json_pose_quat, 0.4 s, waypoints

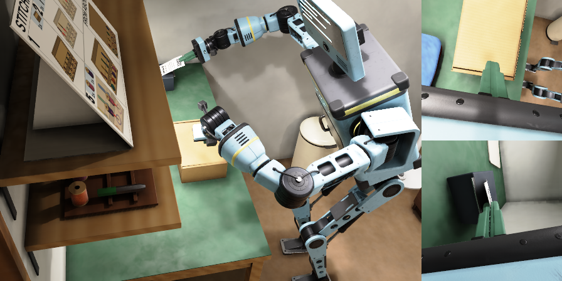R 588 -573 123, 91 23 -34, 33 8 94, 0. L 571 38 190, 2 -51 -86, -100 -4 0, 0. Base. Camera 783 1159 1255, -15 -72 -68, -99 15 5
{"right": {"position": [0.588, -0.573, 0.123], "rotation": [0.350, 0.505, 0.644, 0.455], "gripper": 0.000}, "left": {"position": [0.571, 0.038, 0.190], "rotation": [0.184, 0.694, -0.670, 0.190], "gripper": 0.000}, "base": [0.000, 0.000, 0.000]}

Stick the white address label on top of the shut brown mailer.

{"right": {"position": [0.579, -0.506, 0.169], "rotation": [0.291, 0.427, 0.704, 0.487]}, "left": {"position": [0.572, 0.038, 0.189], "rotation": [0.186, 0.696, -0.667, 0.189]}}
